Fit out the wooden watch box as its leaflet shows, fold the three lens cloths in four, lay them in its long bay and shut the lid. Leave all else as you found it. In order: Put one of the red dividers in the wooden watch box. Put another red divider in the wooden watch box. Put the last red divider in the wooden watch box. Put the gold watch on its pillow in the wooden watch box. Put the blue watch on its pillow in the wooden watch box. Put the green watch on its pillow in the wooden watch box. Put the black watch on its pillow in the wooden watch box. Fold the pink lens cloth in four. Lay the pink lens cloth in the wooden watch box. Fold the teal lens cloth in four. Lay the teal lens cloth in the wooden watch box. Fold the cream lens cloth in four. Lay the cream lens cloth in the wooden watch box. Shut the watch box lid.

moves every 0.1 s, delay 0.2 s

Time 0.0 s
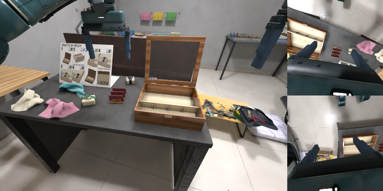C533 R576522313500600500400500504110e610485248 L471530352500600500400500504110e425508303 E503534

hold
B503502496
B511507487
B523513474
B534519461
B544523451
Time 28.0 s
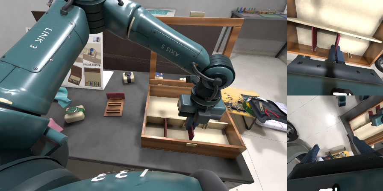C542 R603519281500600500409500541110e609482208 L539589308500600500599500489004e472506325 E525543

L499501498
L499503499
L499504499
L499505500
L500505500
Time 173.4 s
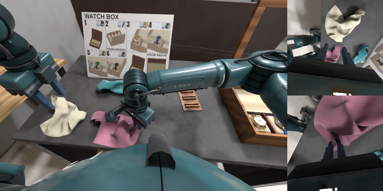C548 R496605305500600500427500568013e570542307 L433571307500600500512500599044e372533268 E506549

R500503500500500500497
hold
hold
hold
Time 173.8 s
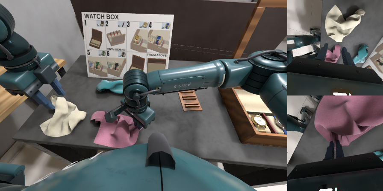C548 R496605305500600500427500568007e570542307 L433571307500600500512500599044e372533268 E506549

hold
R500502500
hold
R500503500
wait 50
R500500500 L502502499
R500498500 L504504498
R500495501 L507505496
R500492500 L509506495500501500500
R501492500500501500500 L509507495
R501493499500503500500 L509508495
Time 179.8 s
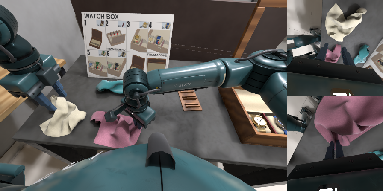C548 R496604305500600500427500568007e570542307 L435572306500600500512500599044e372533269 E506549

R503494497500507500500 L509508495
R506496495500511500500 L509507495
R508497494500513500500 L509507495500501500500
R508498493500515500500 L509507494
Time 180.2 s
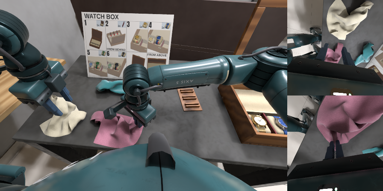C548 R497601304500600500430500572006e571540307 L439575304500600500513500599044e373533271 E506549

R508499492500516500495 L509507494
R509499493500517500500 L509507495
R509499493500517500500 L509507495
R509498492500516500500 L509507495500501500500
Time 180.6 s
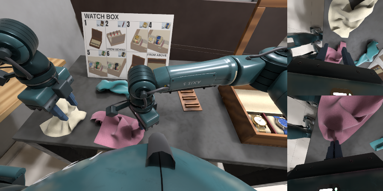C548 R500600302500600500447500585002e574540307 L443578302500600500514500599044e374534274 E506549

R509498492500516500500 L509508495
R509499493500516500500 L509508495
R508499493500517500500 L509507495
R508499493500517500500 L509506495
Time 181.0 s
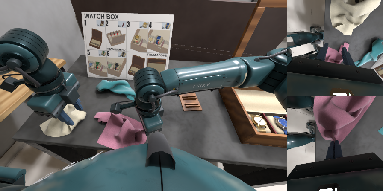C548 R504599298500600500470500595002e578540306 L447582300500600500515500599044e376535277 E506549

R508499493500515500500 L508506495
R508499494500513500500 L507506496500501500500
R506499495500510500500 L506505497
R504499497500507499500 L505503498
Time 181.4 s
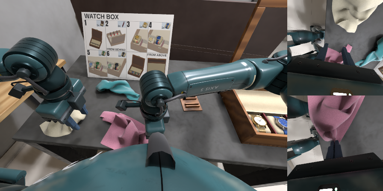C548 R508599295500600500493500600002e581541305 L451584298500600500515500599044e378536281 E506549

R502500499500504499500
hold
hold
hold
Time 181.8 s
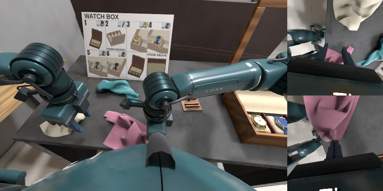C548 R510598294501600500505500600002e583540304 L453586297500600501516500599044e379536283 E506549

R500500500500500502500 L506503499500503500500
R500500500500501505500 L513505498499505500500
R500500500500501507500 L520507496499508500500
R500500500501501507500 L524508494500510500500e522502526
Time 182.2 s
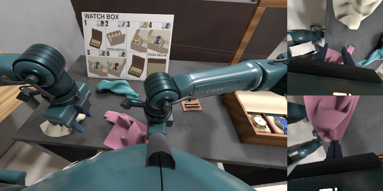C548 R510599294499600500505500600002e584541304 L454587297500600500519500598044e380537284 E506549

R500500500501501508500 L526509492500511500500e524502527
R500501500500501508500 L525509493500510500500
R500501500500501508500 L522511494500508499500
R500501500501501508500 L518512495500507499500
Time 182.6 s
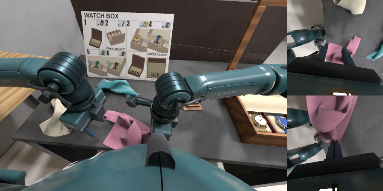C548 R509598294488599501507499600002e590543302 L464589294499600500532500595044e389537294 E506549

R500500501501501508500 L512513497
R500500500501500508500 L508514499501502500500
R500500500501500508500 L504514499500501500500
R500500500500501507500 L503513499
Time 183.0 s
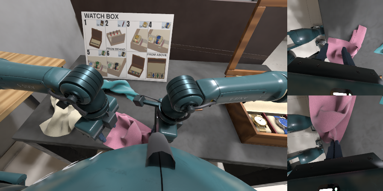C548 R509599294476597502508500600002e596545298 L471595293500600500540500592044e396541301 E506549

R500500500500501505500 L502510500
R500501500500501504500 L501507501
R500501500500500502500 L501504500
hold
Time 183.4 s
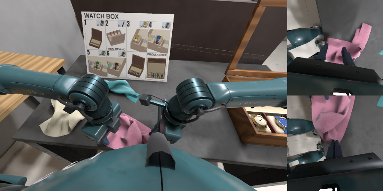C548 R509598294467594503509500600002e602548294 L472600293500600500541500591044e398544302 E506549

L500500500
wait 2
L500502500
L500504500
L500505500
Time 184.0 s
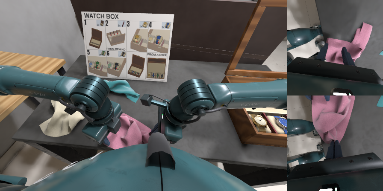C548 R509599294466594503509500600002e603548293 L473601293500600500541500591044e398545302 E506549

L500505500
L500505500
L500505500
L500505500
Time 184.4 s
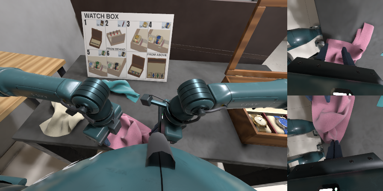C548 R509599294466594503509500600002e603548293 L473603293500600500541500591044e398546302 E506549

L500505500
L500505500
L500505500
L500500500
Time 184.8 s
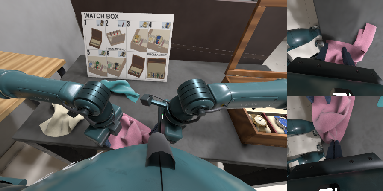C548 R509599294466594503509500600002e603548293 L472605293500600500541500591044e398547302 E506549

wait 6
L500501500
hold
L500502500
hold
L500503500
L500503500500500500490
